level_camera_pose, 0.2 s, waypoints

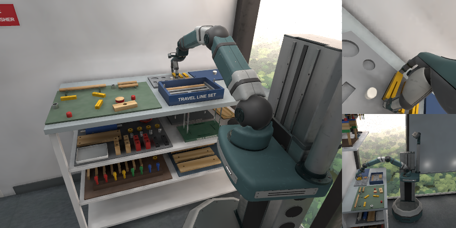R 27 429 1301, -1 100 -1, -29 1 96, 46, tips 15 6 124, 15 88 125, 6 45 64. Base. Camera 460, 0 49 87, 100 -1 0
R507607575499600499471501596046t500500500i500500500m500500500 B500500500

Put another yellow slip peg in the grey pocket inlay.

R506608575499600499471501596030t501509500i500492500
